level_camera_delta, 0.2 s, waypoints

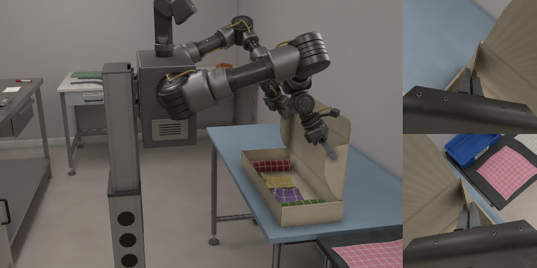R 443 531 1256, 54 82 -19, -33 0 -94, 2. L 366 531 1710, 46 82 35, 61 0 -79, 2. Base. Camera 776, 0 34 94, 100 1 0

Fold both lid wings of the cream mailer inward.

R500500503500502500502 L501500498500497500503
